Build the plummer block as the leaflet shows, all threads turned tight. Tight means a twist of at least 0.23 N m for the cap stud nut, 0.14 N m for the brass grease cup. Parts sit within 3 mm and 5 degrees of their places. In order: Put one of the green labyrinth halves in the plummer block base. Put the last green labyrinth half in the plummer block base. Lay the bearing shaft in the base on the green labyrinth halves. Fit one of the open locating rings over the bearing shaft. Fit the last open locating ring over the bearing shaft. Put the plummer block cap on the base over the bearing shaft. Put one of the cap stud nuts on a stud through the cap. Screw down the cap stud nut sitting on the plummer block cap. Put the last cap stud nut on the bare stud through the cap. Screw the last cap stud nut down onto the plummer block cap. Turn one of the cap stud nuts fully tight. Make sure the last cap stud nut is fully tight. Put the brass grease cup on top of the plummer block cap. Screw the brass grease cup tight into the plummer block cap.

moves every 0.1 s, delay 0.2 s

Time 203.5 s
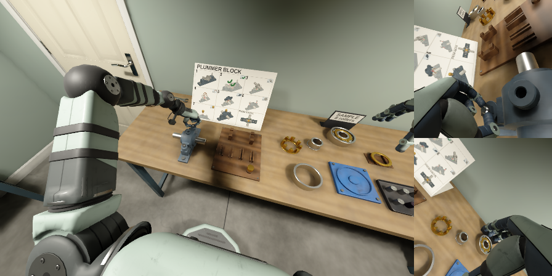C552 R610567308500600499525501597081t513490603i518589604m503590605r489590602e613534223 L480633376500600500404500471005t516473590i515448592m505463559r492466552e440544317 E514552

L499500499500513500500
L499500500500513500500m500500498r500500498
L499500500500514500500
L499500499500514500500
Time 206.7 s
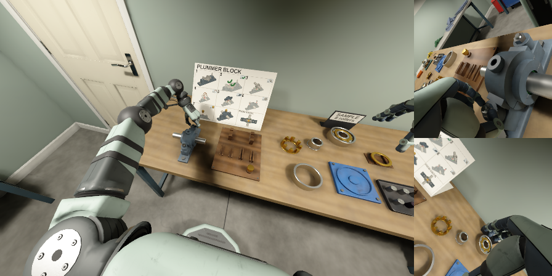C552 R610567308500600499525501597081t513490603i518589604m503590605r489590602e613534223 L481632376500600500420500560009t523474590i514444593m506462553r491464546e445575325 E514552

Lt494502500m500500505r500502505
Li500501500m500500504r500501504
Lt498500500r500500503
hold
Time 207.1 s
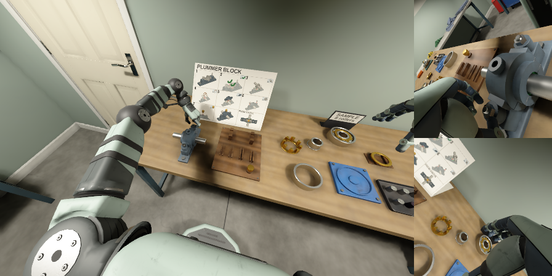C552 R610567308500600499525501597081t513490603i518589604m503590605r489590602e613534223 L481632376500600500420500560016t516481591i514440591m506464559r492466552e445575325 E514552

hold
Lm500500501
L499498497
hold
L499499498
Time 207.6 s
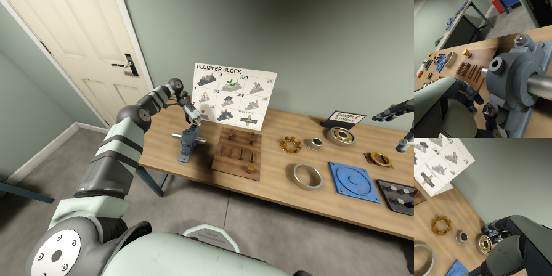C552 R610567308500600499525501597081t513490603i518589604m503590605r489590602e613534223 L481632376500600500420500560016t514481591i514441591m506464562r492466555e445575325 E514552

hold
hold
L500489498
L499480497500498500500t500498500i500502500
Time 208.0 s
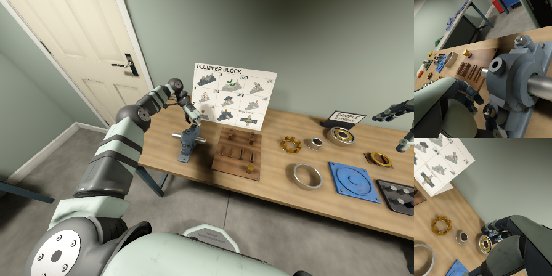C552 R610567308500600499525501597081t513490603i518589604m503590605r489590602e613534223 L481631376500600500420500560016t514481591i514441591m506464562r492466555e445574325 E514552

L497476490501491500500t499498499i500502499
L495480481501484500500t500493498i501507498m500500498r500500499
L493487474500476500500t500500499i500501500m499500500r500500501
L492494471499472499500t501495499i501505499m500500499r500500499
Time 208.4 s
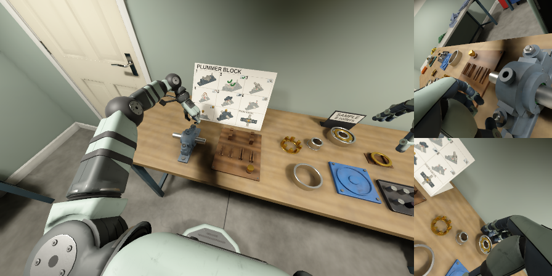C552 R610567308500600499525501597081t513490603i518589604m503590605r489590602e613534223 L480624374500600501415499553014t514479590i514442591m506464562r492466555e442567324 E514552

L491498470499469499500t500502501i500498501m500500501r500500501
L491500469499467500500
L490500468499466500500
L489500468500466500500
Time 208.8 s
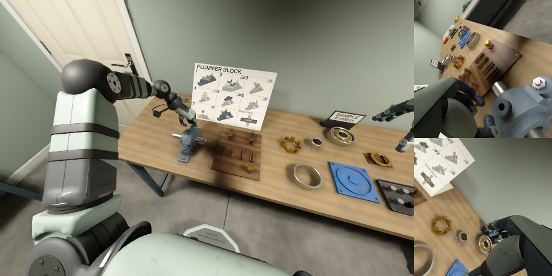C552 R610567308500600499525501597081t513490603i518589604m503590605r489590602e613534223 L477622363500600500401500515009t514476590i515445591m505464562r492466555e442540316 E514552

L490502470500467500500
L492504473499468501500
L494512479499477501500
L496520485500488500500
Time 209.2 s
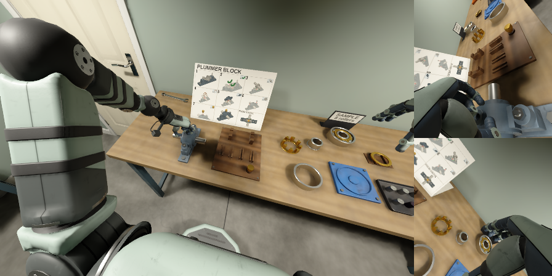C552 R610567308500600499524501597081t513490603i518589604m503590605r489590602e613534224 L473622351500600501406501466012t514478590i515443591m505464562r492466556e445524304 E514552

L497521492
L498518497
L499510499500500500500
hold
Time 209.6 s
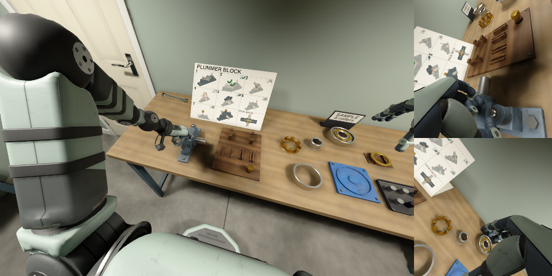C552 R610567309500600499524501597081t513490603i518589604m503590605r489590602e613534224 L472629346500600500413500451012t514478590i515443591m505464562r492466556e446522303 E514552

hold
hold
hold
hold
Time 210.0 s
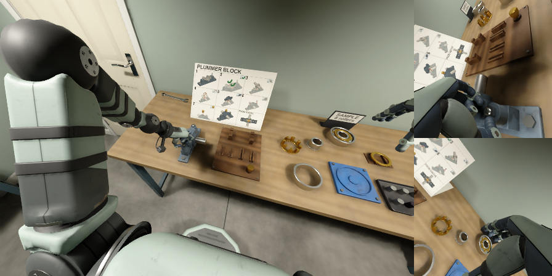C552 R610567308500600499525501597081t513490603i518589604m503590605r489590602e613534224 L472631346500600500413500451012t514478590i515443591m505464562r492466556e446524304 E514552

L499500500
L499500501
hold
hold
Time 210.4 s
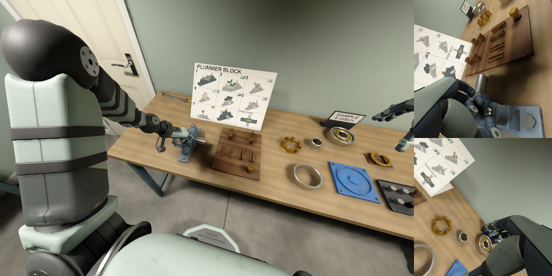C552 R610567309500600499525501597081t513490603i518589604m503590605r489590602e613534224 L472631346500600500413500451012t514478590i515443591m505464562r492466556e446524304 E514552

hold
L499503499t500497500i500502500
L499505499t500495500i500504500
L499504499i500504500
Li500504500
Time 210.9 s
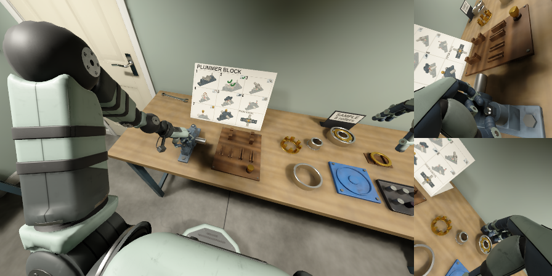C552 R610567309500600499525501597081t513490603i518589604m503590605r489590602e613534224 L472632346500600500413500451011t514477590i515444591m505464562r492466556e446525305 E514552

Lt500503500i500505500
L500500499500501500500t500502500i500501500
L499500499500506500500t501494497i501507497m500500499r500500498
L499500499500510500500t502485493i503513492m500500497
L499499500500512499500t503481490i504517488r500500497
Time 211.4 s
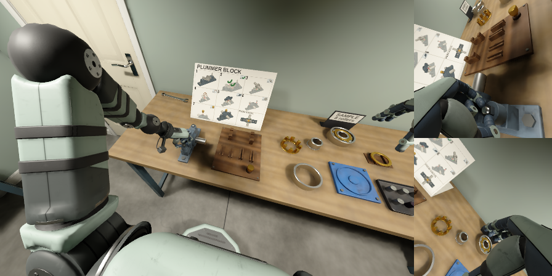C552 R610567309500600499525501597081t513490603i518589604m503590605r489590602e613534224 L472633346500600500413500452008t514476591i515448592m505464562r492466556e446525305 E514552

L499499499500513499500m500500497
L499500499500514500500t501481489i502519487m500500497r500500498
L499500500500513500500r500500498
L499500500500513500500m500500497r500500498
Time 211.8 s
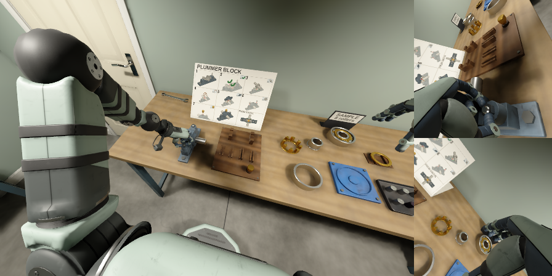C552 R610567308500600499525501597081t513490603i518589604m503590605r489590602e613534224 L472633346500600500406500466005t516474590i516449591m506464559r492466553e445527307 E514552

L499500500500513499500r500500498
L499500500500513500500
L500500499501513500500m500500498r500500498
L500500499501513500500
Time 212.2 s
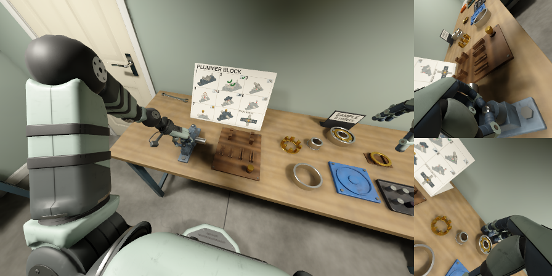C552 R610567309500600499524501597081t513490603i518589604m503590605r489590602e613534224 L472633346500600500401500485005t517474590i515448592m506464556r492466551e444529309 E514552

L499500499500513499500
L499500499500510499500t497481488m500499499r500499498
L499500499500507500500
L499500499500505500500
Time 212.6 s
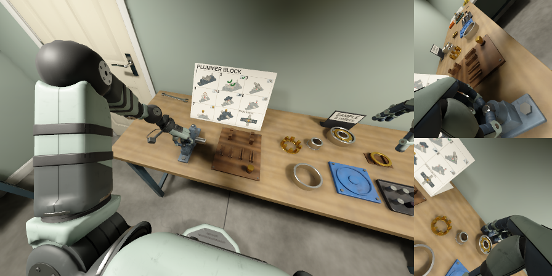C552 R610567308500600499525501597081t513490603i518589604m503590605r489590602e613534224 L472633346500600500400500503005t519474591i515448592m506464554r492466549e444532310 E514552

L499500499500505500500
L499501499500505500500i505520485m500499499r500499499
L499501499500505500500
L499500499500505500500
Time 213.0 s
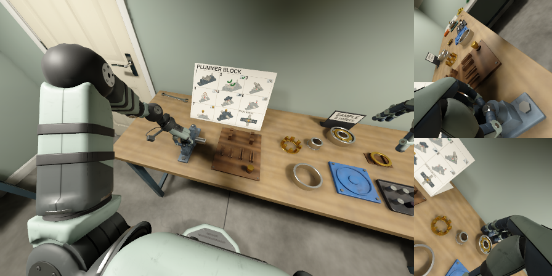C552 R610567308500600499525501597081t513490603i518589604m503590605r489590602e613534224 L472633346500600500401500511006t519474591i515448592m506463553r492465547e444533311 E514552

L499500499500505500500
L499501499500505500500
L499500499500505499500t495481488
L499500499500506499500
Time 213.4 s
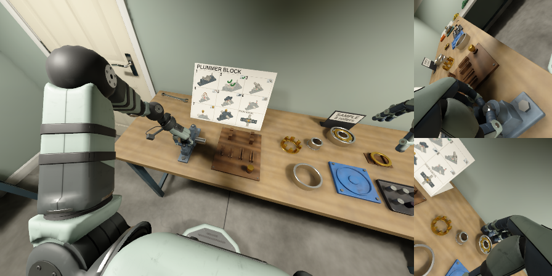C552 R610567308500600499525501597081t513490603i518589604m503590605r489590602e613534224 L472633347500600500401500517006t520474591i515448592m506462553r492464546e445534312 E514552

L499501499500506500500
L499500499500505500500
L499500499500505500500
L499501499500505500500t493481488
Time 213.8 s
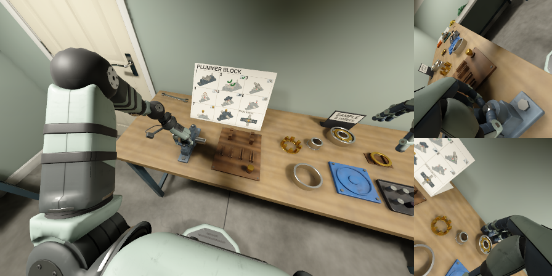C552 R610567308500600499525501597081t513490603i518589604m503590605r489590602e613534224 L472633347500600500403500523006t520474591i515448592m506462553r492464546e445535313 E514552

L499500499501505500500
L499500499501505500500
L499501499500506500500
L499501499500506499500
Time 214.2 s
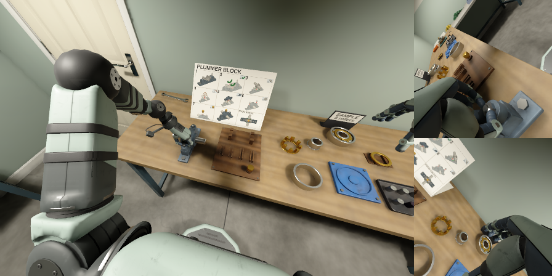C552 R610567308500600499525501597081t513490603i518589604m503590605r489590602e613534224 L472633347500600500404500529006t520474591i515448592m506462553r492464546e446535313 E514552

L499501499500505499500
L499501499500505500500
L499501499500506500500
L498501499500506500500t492481488i505521484
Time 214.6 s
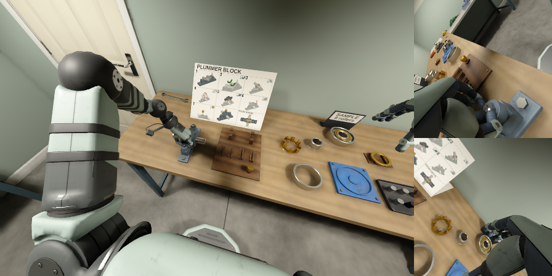C552 R610567308500600499525501597081t513490603i518589604m503590605r489590602e613534224 L473633347500600500406500535006t520474591i515448592m506462553r492464546e446536314 E514552

L498500498500506500500t498482489
L496500497500508500500t504485493i505521485
L493499498500510500500t507492498i504517489
L493499498500507500500
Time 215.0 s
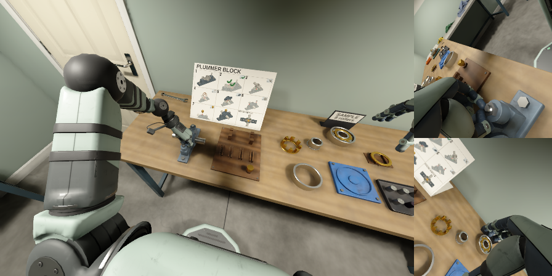C552 R610567308499600499525501597081t513490603i518589604m503590605r489590602e612534223 L473633346500600500409500542000t510461583i516454590m506462553r492464546e446538314 E514552

Lt507492498i504518488
Lt505493499i505519486
L492501499i505520485
Lt503495499
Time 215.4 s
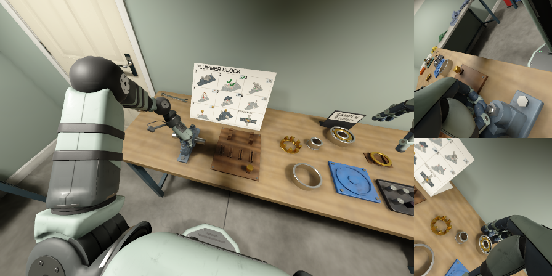C552 R609567308499600499525501597081t513490603i518589604m503590605r489590602e612534223 L473633346500600501414500551000t514456582i516454592m506462553r492464546e447539315 E514552

Lt502497500i504518486m500500499r500499499
L497500499500500500500t501501503i503515490m500499498r500499498
Lt500506506i502510494
Lt500510507i501505497m500499498
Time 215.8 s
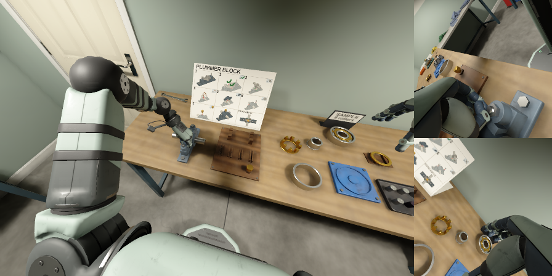C552 R609567308499600499525501597081t513490603i518589604m503590605r489590602e612534224 L473633347500600501414500551000t515454582i516455593m506462552r492464546e446539315 E514552

Lt500510507i501504497m500501501r500500501
Lm500502503r500501503
L495501499i501504497m500501504r500501504
L491502498t499512507i500498498m500501505r500501504
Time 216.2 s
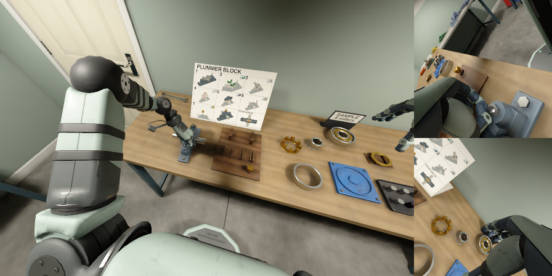C552 R610567308500600499524501597081t513490603i518589604m503590605r489590602e613534224 L474632347501600501414500551000t515458583i516455594m506462551r492463545e447539315 E514552

L488503498499498501500t499517507i499490498m500501507r500501505
L489503497t499520507i498487498m500501507r500501505
L490502498499498501500t500523507i498489498m500500506r500501505
L490501499500497500500t501526508r500501504
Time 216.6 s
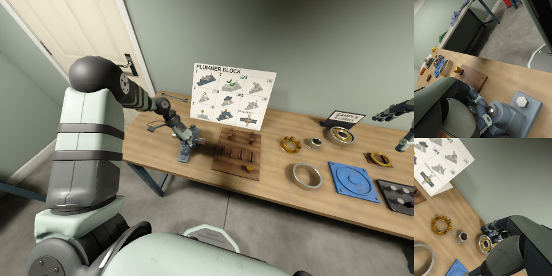C552 R609567308499600499525501597081t513490603i518589604m503590605r489590602e612534224 L473633346500600500414500551000t514460583i516449592m506463558r492465551e446539315 E514552

L488500501t502528507i500498500
L492498499t504518503
L499496499t501502500
Lt500494500i500501500
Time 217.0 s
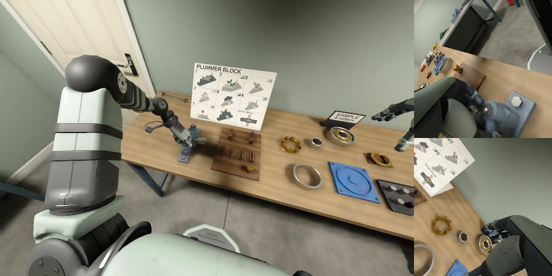C552 R609566308500600499524501597081t513490603i518589604m503590605r489590602e613534223 L471633346500600500413500548021t514485591i514440591m506463562r492466555e447538315 E514552

L502498499t500492499
hold
Lt500497500
L498500499500497500500t499500500i500502500
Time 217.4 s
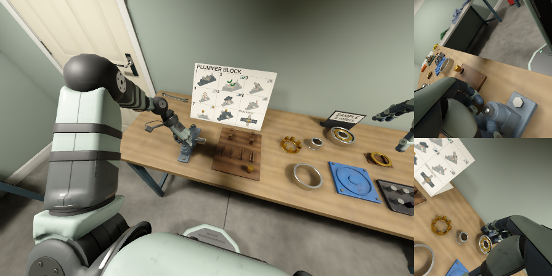C552 R610567308500600499525501597081t513490603i518589604m503590605r489590602e613534224 L472632346500600500412500548018t514482591i514441592m506463562r492466555e446538315 E514552

L499500499500491500500t500498500
L500500498500486500500t500499499i501503499
L500500498500483500500t500501500i500501500
L499501499500483500500t500499500
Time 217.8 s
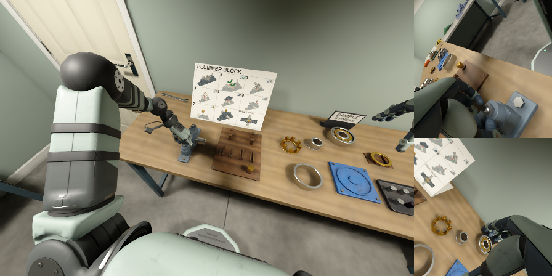C552 R610567308500600499525501597081t513490603i518589604m503590605r489590602e613534223 L472632346500600500409500541015t514480591i514442592m506463562r492466555e446537314 E514552

L499501499500483500500t500495499i500505498m500500499r500500499
L500500499500483500500t499500500i500499500m499500500
L500500498500483500500t500499500i500499500r499500500
L500500498500483500500t500500501i500501501m500500501r500500501
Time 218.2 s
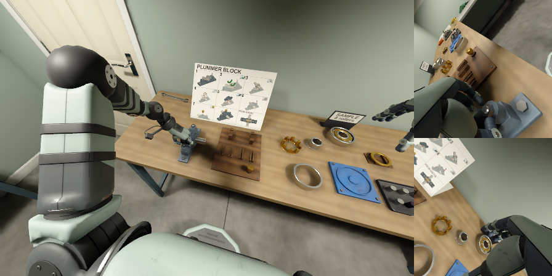C552 R610567308500600499525501597081t513490603i518589604m503590605r489590602e613534224 L472632346500600500401500517011t514478590i515445591m506463562r492466555e445534312 E514552

L499501499500483500500t501496500i501504500
L499501499500485500500t501495500
L499500499500491500500i500505500
Lt500497500i499500500
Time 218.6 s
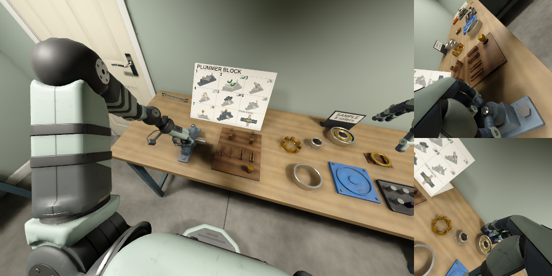C552 R610567308500600499525501597081t513490603i518589604m503590605r489590602e613534224 L472633346500600500400500492009t514476591i515446591m505463562r492466556e444530309 E514552

hold
L499500500500502500500t500501499i501502499
L499500501500506500500t500499498i501505498m500500499r500500499
L499500501501510500500m500500498r500500498
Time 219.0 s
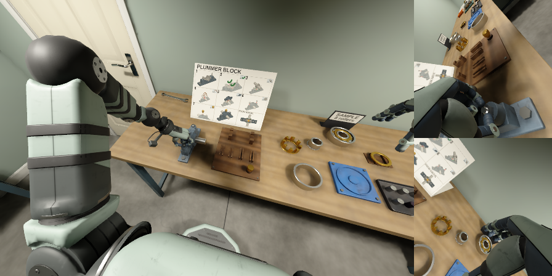C552 R610567309500600499525501597081t513490603i518589604m503590605r489590602e613534224 L472633346500600500401500487006t515473591i515446592m505463563r492466556e444529309 E514552

L499500501500513500500i500505498m500500497
L499500500500513500500t500497499r500500498
L499500500500513500500t500496499i501506498m500500498
L498500499500513500500t500495499r500499498
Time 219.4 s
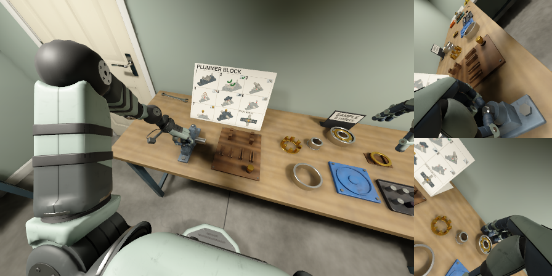C552 R610567309500600499525501597081t513490603i518589604m503590605r489590602e613534224 L472633346500600500400500502006t515474589i515448591m505463560r492466554e444531310 E514552

L498500499500513499500i501507497m500500499
L499501498500513499500t500494498i501508497m500500499
L499501498500513500500i502509496m500500499r500500499
L498501498500513500500t500493497m500500499
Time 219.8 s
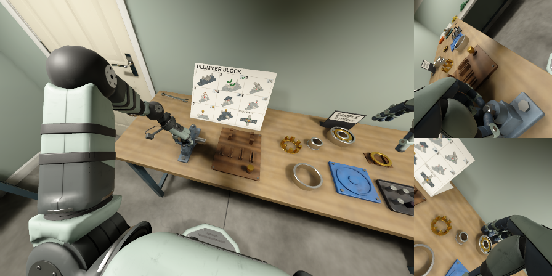C552 R610567308500600499525501597081t513490603i518589604m503590605r489590602e613534224 L472632346500600500402500521006t515474590i515448592m506463559r492465552e445534312 E514552

L498501498500513500500t500492497i502510495m500500499
L498501497500513500500
L498501497500513500500t500491496i502512494m500500499r500500499
L498501497499511500500
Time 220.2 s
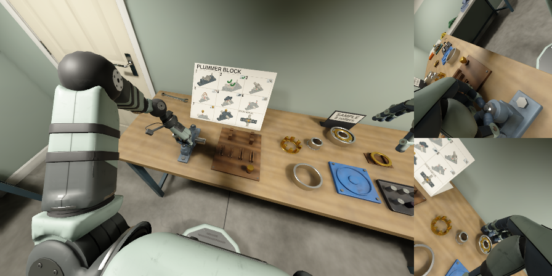C552 R610567308500600499525501597081t513490603i518589604m503590605r489590602e613534223 L472632346500600500408500539005t515473590i515448592m506463558r492465551e446536314 E514552

L497501496499507500500t501490495i503513493m500500499
hold
Lt502489495m500500499r500499499
Lt502489495i500514492
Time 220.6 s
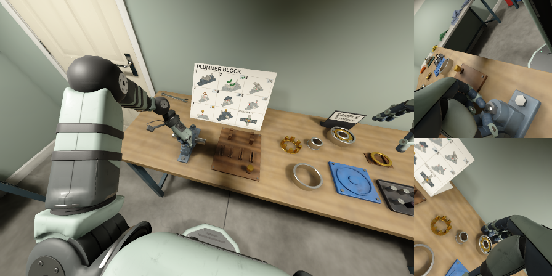C552 R610567308499600499525501597081t513490603i518589604m503590605r489590602e613534223 L473632347500600500414500550004t514472590i517449592m506463557r492465550e446538315 E514552

Lt501493497i498511494r500500499
L493501494500499500500t501498499i500502499r500501500
L494501495t503501500i503499500m500500501r500501501
L494501495499498501500t503502500i503499500
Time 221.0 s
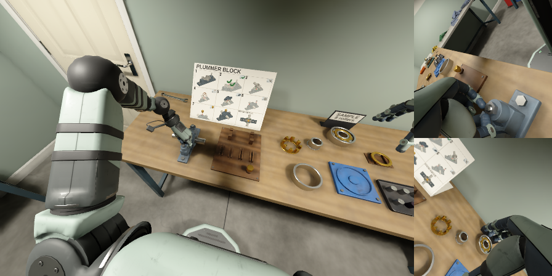C552 R609567308500600499525501597081t513490603i518589604m503590605r489590602e613534223 L473632346500600500414500550003t511471590i515450592m506463556r492465550e446538315 E514552

L496500496t502502500i501500500
L498498498500498500500i501500499
L499497499500498499500t500504501i501497499
L499496500t500507501i500493499m500500502r500500502
